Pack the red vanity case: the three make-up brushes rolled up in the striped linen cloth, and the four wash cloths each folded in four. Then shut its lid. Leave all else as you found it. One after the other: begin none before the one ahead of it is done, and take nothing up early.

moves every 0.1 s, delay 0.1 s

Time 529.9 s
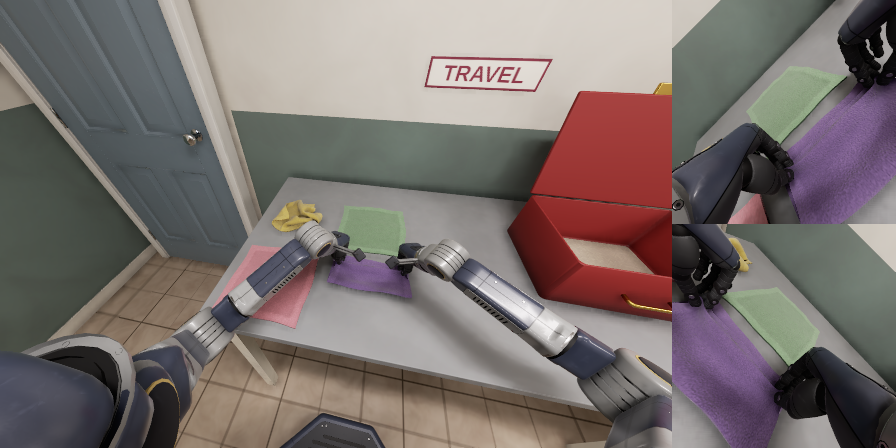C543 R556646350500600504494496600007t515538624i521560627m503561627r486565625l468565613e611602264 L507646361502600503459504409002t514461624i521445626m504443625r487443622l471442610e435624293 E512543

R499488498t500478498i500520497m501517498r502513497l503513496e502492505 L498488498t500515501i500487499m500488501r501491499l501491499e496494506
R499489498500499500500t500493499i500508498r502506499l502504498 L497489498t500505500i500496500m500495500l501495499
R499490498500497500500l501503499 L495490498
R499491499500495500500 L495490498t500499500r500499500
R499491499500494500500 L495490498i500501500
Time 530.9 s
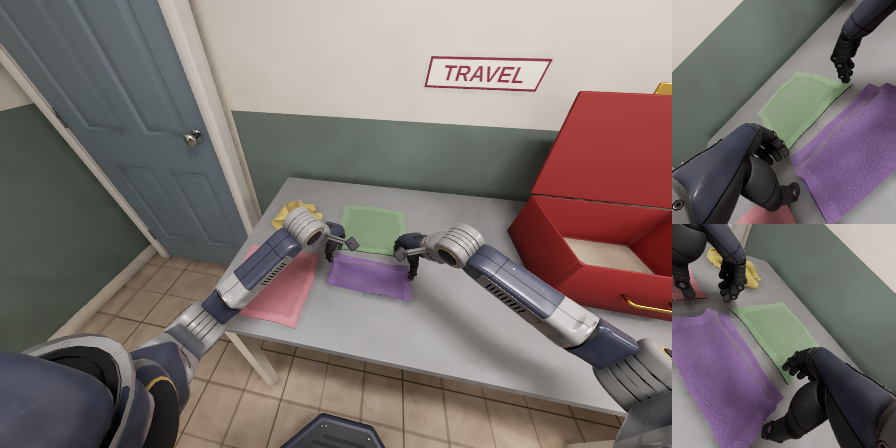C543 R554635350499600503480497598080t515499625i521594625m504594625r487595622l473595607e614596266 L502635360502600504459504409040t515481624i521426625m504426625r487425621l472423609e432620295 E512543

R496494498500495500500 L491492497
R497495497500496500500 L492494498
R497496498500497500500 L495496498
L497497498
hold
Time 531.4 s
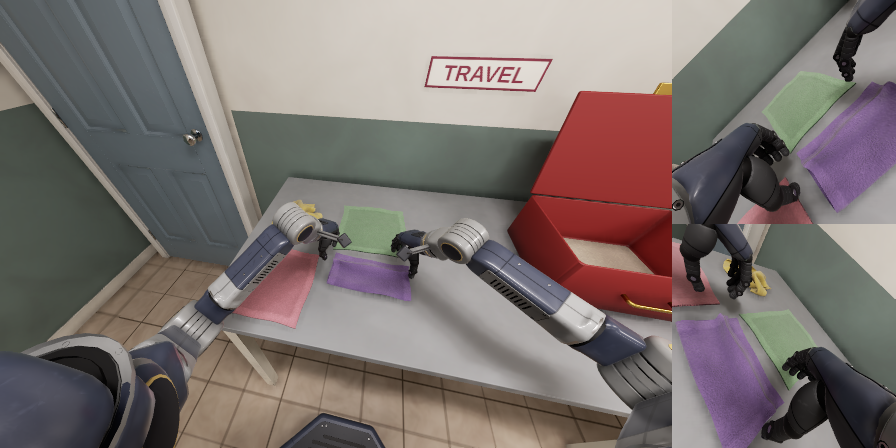C543 R552633349499600503472497596080t515499625i521594625m504594625r487595622l473595607e615594266 L498632359502600504459504409040t515481624i521426625m504426625r487425621l472423609e430620294 E512543

hold
L500500499
R500500498500499500500
R497499498500497500500 L497498498500501500500
R494498499500494500500e500494504 L493495498501501500500
R491497500500490500500 L489492497501501500500
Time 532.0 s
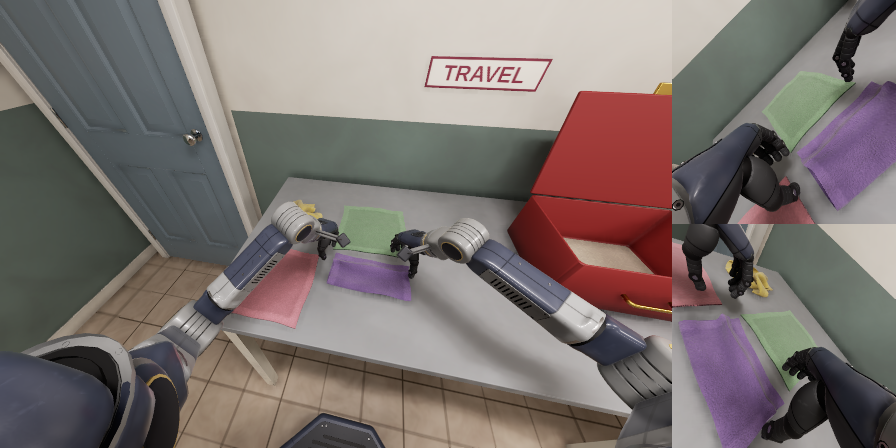C543 R551633349499600503469497595080t515499625i521594625m504594625r487595622l473595607e615593267 L497631359502600504458504409040t515481624i521426625m504426625r487425621l472423609e429620294 E512543

R489497499500487500500 L487491496501501499500
R488497499500487500500 L487491495501501499500
R489498500500487499500 L487492494501502500500
R489499499500487499500 L487493495501502500500
R489499499500487500500 L487493494501502499500
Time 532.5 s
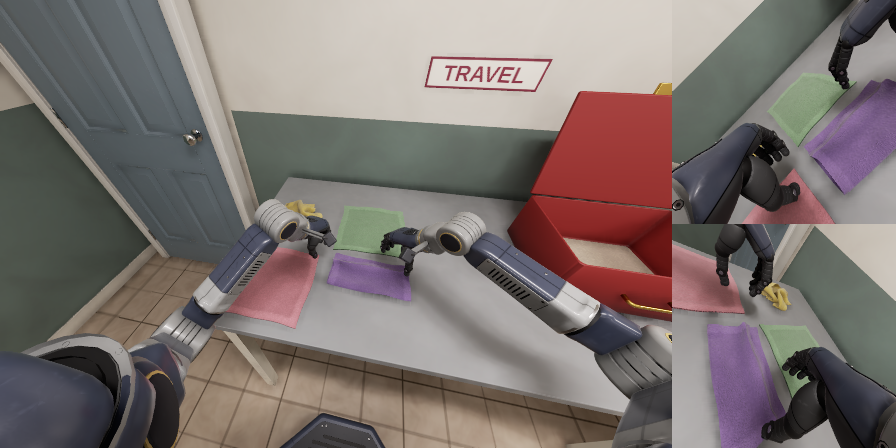C543 R546632349499600502447498585080t515499625i521594625m504594625r487595622l473595607e614592270 L490627357503600506456506411040t515481624i521426625m504426625r487425621l472423609e426621290 E512543

R489499499500486500500 L488494493502501499500e491500493
R489499499500486500500 L488495493502501500500e492500493
R489500499500487500500 L489495492501502500500
R489501500500487500500 L489496492501502499500
R489502500500487500500 L489497491501501499500
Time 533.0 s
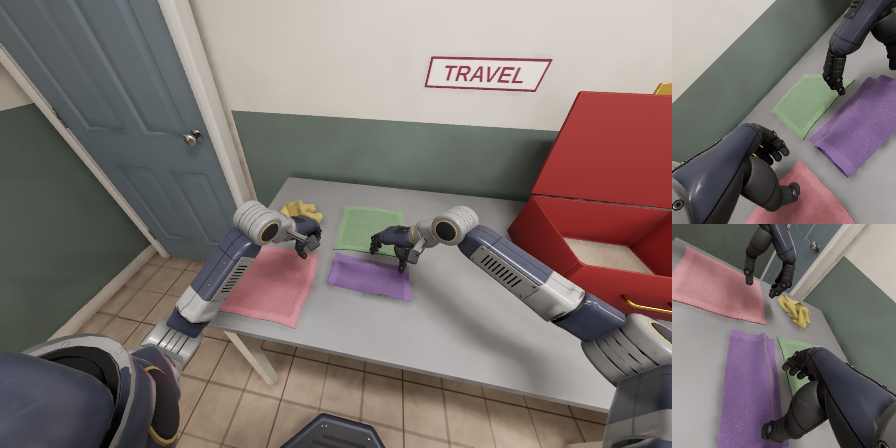C543 R540632349499600502429498570080t515499625i521594625m504594625r487595622l473595607e611591273 L485624354504600508454509412040t515481624i521426625m504426625r487425621l472423609e422622286 E512543

R489504499500487500500e492498510 L489497490502501499500
R488505499500487500500 L489497490
R489506499500487500500 L489497489501501499500
R490507499500487500500 L489497488501502499500
R491508499500487500500 L489498488502502500500
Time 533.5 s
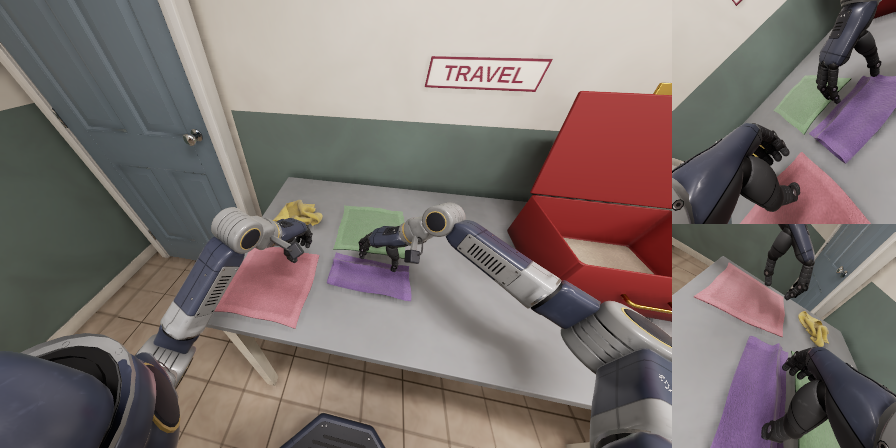C543 R534635349499600501412498547080t515499625i521594625m504594625r487595622l473595607e605592279 L478623349507599511452513413040t515481624i521426625m504426625r487425621l472423609e420626277 E512543

R493510499500488500500 L490498488502502499500
R495512499500489500500 L490498487
R496517499500491500500 L490498486501501499500
R497521498500494500500 L491499486502501499500
R498519498500496500500 L493499488501501500500
